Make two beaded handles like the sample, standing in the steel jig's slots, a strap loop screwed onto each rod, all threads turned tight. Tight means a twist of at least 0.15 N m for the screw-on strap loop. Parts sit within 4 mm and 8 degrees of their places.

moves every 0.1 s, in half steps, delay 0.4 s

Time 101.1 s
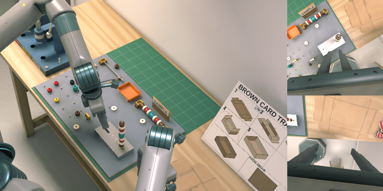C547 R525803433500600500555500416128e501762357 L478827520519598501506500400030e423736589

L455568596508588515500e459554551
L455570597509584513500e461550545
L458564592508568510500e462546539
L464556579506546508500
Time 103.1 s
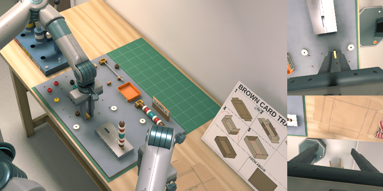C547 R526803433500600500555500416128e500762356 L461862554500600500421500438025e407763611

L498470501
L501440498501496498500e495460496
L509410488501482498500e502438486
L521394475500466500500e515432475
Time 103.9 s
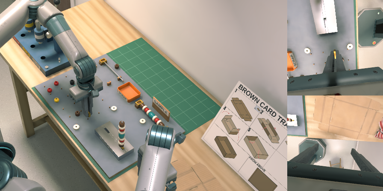C547 R525803433500600500555500416128e500762356 L462853553501600499424500434008e406755610

L549434443500412500500
L551436442500412500500
L554440440501412498500e550450431
L554442440501412498500e547448428
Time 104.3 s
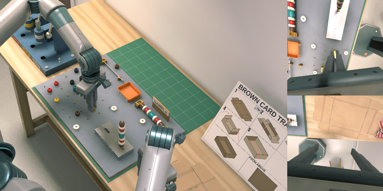C547 R526803433500600500555500416128e500762356 L470836544500600500462500407007e412746603

L554442438501412498500
L554444438500412500500
L555442436500412500500
L557442437500414500500
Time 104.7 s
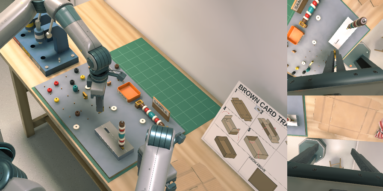C547 R525803433500600500555500416128e501762356 L479827534500600500511500401007e420737592

L557444437501426498500
L554450438501442498500
L543472450501464498500
L528492464
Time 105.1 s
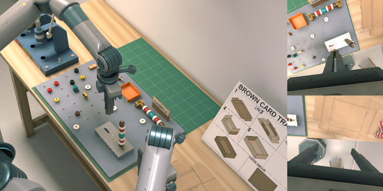C547 R525803433500600500555500416128e501762357 L488819525499600500553500415007e427730579

L515504483
hold
L500500500
hold
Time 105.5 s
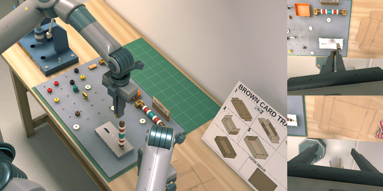C547 R525803433500600500555500416128e501762357 L497812515500600500577500436007e433727568

hold
L496498499
L495498496500498500500
L493500494
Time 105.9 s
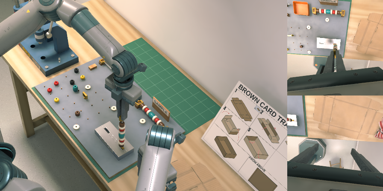C547 R525803433500600500555500416128e501762357 L498813514500600500577500437007e433727568

L493502494
L495506496
L496510499
L498512501
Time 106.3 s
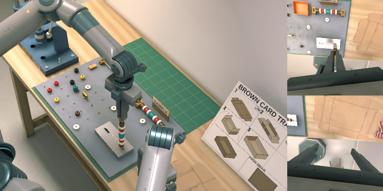C547 R525803433500600500555500416128e501762357 L498813514500600500578500437007e434727567

L498498501
hold
hold
hold
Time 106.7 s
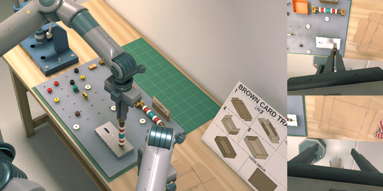C547 R525803433500600500555500416128e501762357 L498814513500600500578500437007e434728567

hold
hold
hold
L496494499
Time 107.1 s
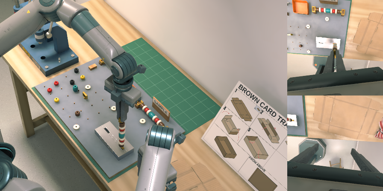C547 R525803433500600500555500416128e501762357 L498814513500600500578500437007e434728567

L496492499
hold
L498494501
L498496501
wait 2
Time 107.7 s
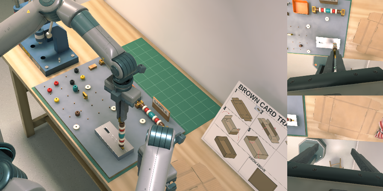C547 R525803433500600500555500416128e501762357 L498813513500600500578500437007e434727567

hold
hold
L496498501
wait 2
L495500503
L496504505
L496508505
L497510503
L498512501
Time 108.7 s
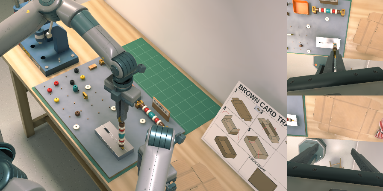C547 R525803433500600500555500416128e501762357 L498813513500600500578500437007e434727567

L496498501
hold
L498498501
hold
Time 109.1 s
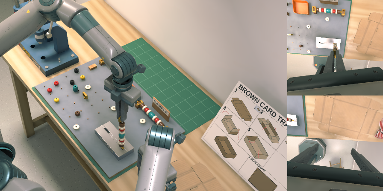C547 R525803433500600500555500416128e501762357 L498814514500600500578500437007e434728568

hold
hold
L496494499
L498492499
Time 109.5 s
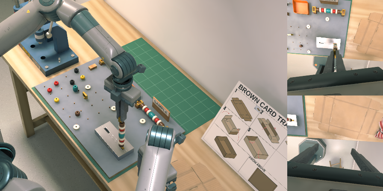C547 R526803433500600500555500416128e501762357 L498814514500600500578500437007e433728568

hold
L498494501
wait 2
L496498499
L494502498
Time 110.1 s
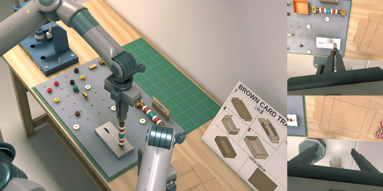C547 R525803433500600500555500416128e501762357 L498813514500600500578500437007e433727568

L495506496
L496510499
L496512499
L498498501
hold
